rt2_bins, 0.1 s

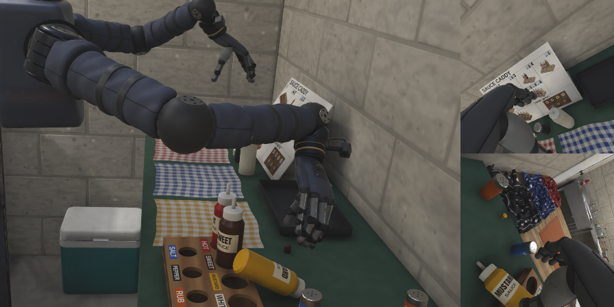R 496 -493 156, -38 0 -92, 7 -100 -2, 71, tips 15 5 125, 21 91 126, 4 92 126, -12 94 122, -28 95 107. L 577 144 318, 0 0 -100, -100 0 0, 96, tips 15 12 123, 21 -106 124, 4 -106 125, -13 -107 122, -28 -104 102. Base. Camera 33 -1267 605, 35 88 -33, 94 -34 9

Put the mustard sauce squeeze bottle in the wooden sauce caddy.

0 131 128 120 128 134 117 47 128 128 128 128 128 128 128 128 128 128 128 128 128 128 128 128 128 128 128 128 128 0 128 128 128 128 128 128 128 128 128 128 128 128 128 128 128 128 128 128
